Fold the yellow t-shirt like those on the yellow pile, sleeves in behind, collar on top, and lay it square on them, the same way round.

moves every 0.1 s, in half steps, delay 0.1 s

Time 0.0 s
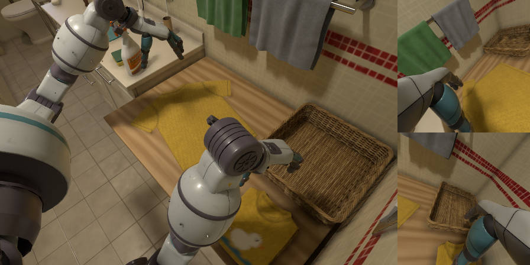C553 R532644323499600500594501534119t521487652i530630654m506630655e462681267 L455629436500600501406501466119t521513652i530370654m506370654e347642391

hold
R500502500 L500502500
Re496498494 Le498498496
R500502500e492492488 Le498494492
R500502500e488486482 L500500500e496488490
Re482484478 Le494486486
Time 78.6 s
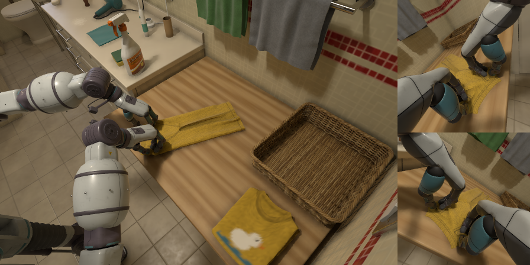C553 R437687374500600500579500561000t523552648i530572652m506575652e425664246 L427687404501600500400501504001t523447648i530428651m506424651e289646400

R504502500t502516494i500487496m500494499 L502502502i500512496
R504504502m500495499 L504504500t501484493i499514495m500506499
Rt502518493i499485495m500494499 Lt501483493i499515495m501506499
R504506502t501517493 L504506500
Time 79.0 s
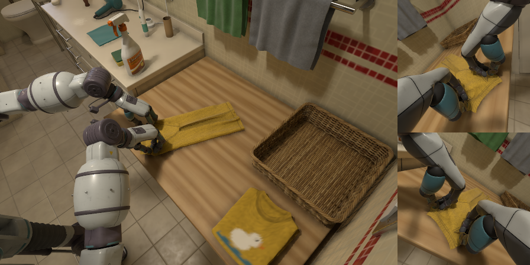C553 R437687374500600500579500561000t523553649i530571653m506570651e426664246 L428687404500600500400500504000t523446649i530428652m506429651e289646401

R506506502t501518492i499484494m500495499 L504506502t502482492i500517494m501505498
Rt502518493 L504506502t502481492m500505498
R506506502t502520491i500482493m501495498 L504506502t502480492i499517494m500505498
R506506502t502521491 L504506502i499517494
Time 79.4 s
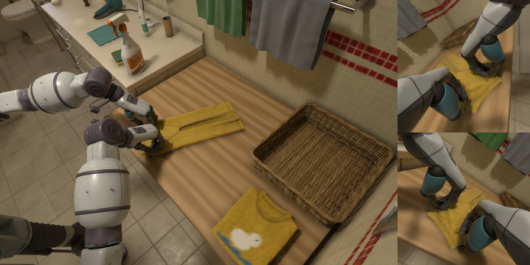C553 R438687374500600500579500562000t523553649i529571653m506568652e426663246 L429686404500600500400500504000t523446649i530428653m506431651e290646401

R508508502t502522491i500481493m501495498 L506506502t502479491i499518493m500505498
R508506502m500495498 Li500519493m500506498
L504508502
Rt502523490i499480492m500495498 L504506502t502478490
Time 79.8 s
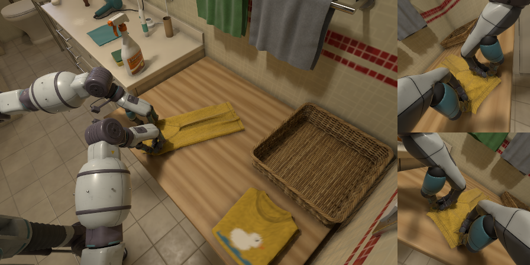C553 R439687374500600500579500561000t523553650i531571654m506567651e426663246 L429686404500600500400501504000t523447650i530429653m506432652e291646401

Rm500495498 Li499519492m500506498
Rt502524489 Lt502477490
Rm500495498
L500506502
Li499520492
Ri497480492 Lt502477489
Lm501506497
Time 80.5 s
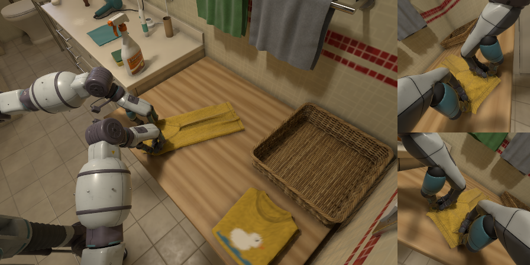C553 R439687374500600500579500561000t523553650i532570654m506566651e426663246 L429686404500600500400500504000t523447650i529428654m505433652e291646401

Rm501495498
Rt503525489
hold
Ri500479491m500495498
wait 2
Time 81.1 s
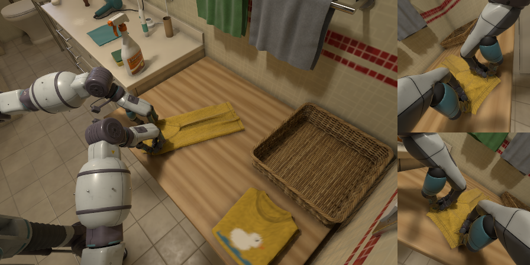C553 R439687375500600500579500562000t521553651i528570654m506565652e426663246 L429686404501600499400501504000t522447650i528429654m506433652e291646401

Rt504526488
Rm501494498
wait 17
R504496500498502500500 L502496504
R506484502 L504484504502500502500
R508474502 L506474504
R508470502 L508468502i501521492
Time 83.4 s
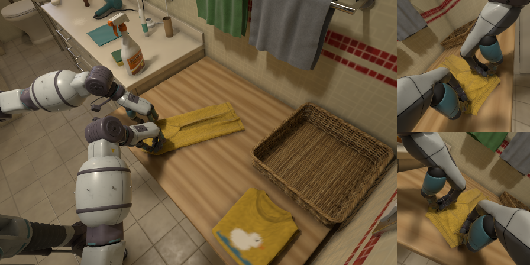C553 R440684375500600500579500561000t521553651i528570654m506565652e427663248 L430683404500600500400500504000t522447650i528428654m506433652e292646402

R508470502 L508470502500500502500
R510470504498500502500 L512470504498500504500t503476489
R516470506498500504500 L516472506498500506500t503475489
R522472508498500504500 L522472508
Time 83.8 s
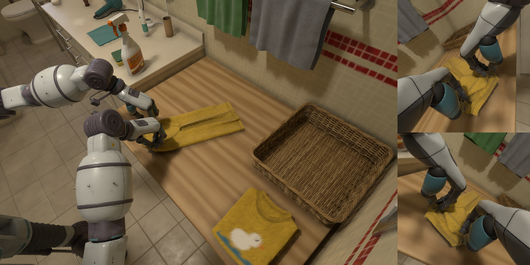C553 R442678376499600499579502561000t521553651i528570654m506565652e429662251 L432677405498600500400498504000t523447650i529429654m506433652e297645405

R526472508498500506500 L526472508498500504500i500521491m500507497
R528472510498500506500e524488522 L530470508498500506500
R532470510498500506500 L532470508498500506500
R536470510498500506500 L536470510498500506500t503475489i499522491m501507497
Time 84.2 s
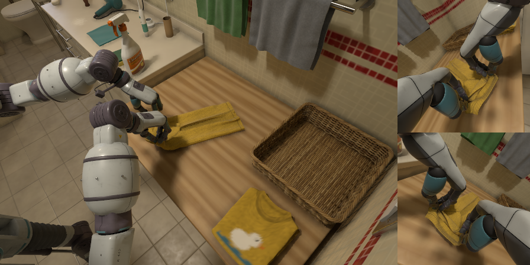C553 R447672377495600498579505561000t521553651i528570654m506565652e433660255 L438671407495600499400495504000t523446651i531429654m505434652e305644408

R536470510498500506500 L536472512498500506500
R538468512498500506500 L536468512498500506500
R538470512498500506500 L538468512498500506500t503475488m501508497
R540468512498500506500 L542468512498500506500i497522491
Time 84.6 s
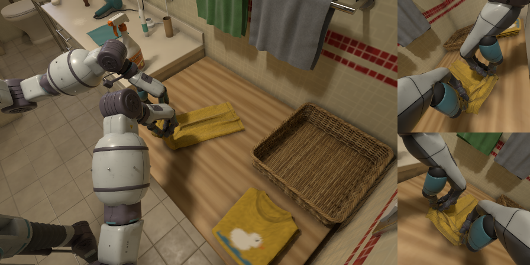C553 R455666380491600497579509561000t521553651i528570654m506565652e438657260 L445665409490599497401490504000t523446651i532429655m506434653e317643411

R542470512498500506500 L544470512498500506500
R546472514498500506500 L546472514498500506500t502474488
R548478516498500506500e532478524 L548478514498500506500i497522490
R550480516498500506500e548468518 L548482516498500508500m501508496
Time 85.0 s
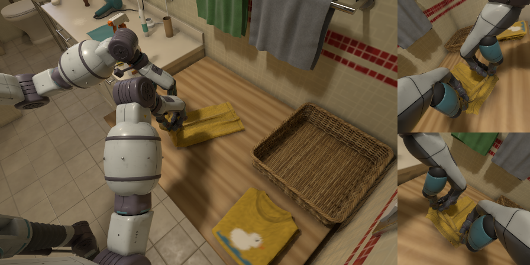C553 R463660382486599495578514561000t521553651i528570654m506565652e443654265 L454659411486599496401486504000t522446651i531430655m506434653e330640414

R552486516498500506500e558460510 L550486516i498523490
R556488516498500506500e550462512 L556486516498500506500
R556490516498500508500e534472516 L556492516498500506500
R556492518e524478520 L558494518498500506500t504473487
